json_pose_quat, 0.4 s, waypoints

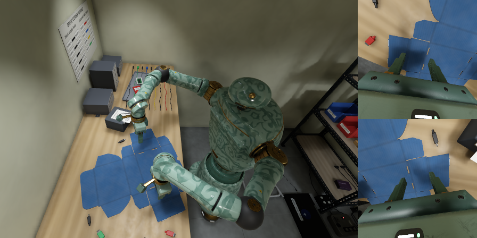R 583 -159 946, 6 7 -100, 1 -100 -7, 60. L 582 141 952, 7 -6 -100, 1 -100 6, 60. Base. Camera 696 425 1714, -34 -60 -73, -91 40 10
{"right": {"position": [0.583, -0.159, 0.946], "rotation": [0.034, -0.999, -0.003, -0.028], "gripper": 0.060}, "left": {"position": [0.582, 0.141, 0.952], "rotation": [0.032, 0.999, 0.004, 0.036], "gripper": 0.060}, "base": [0.000, 0.000, 0.000]}

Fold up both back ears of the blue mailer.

{"right": {"position": [0.644, -0.165, 0.882], "rotation": [0.034, -0.998, 0.004, -0.054]}, "left": {"position": [0.643, 0.140, 0.884], "rotation": [0.035, 0.998, 0.001, 0.060]}}
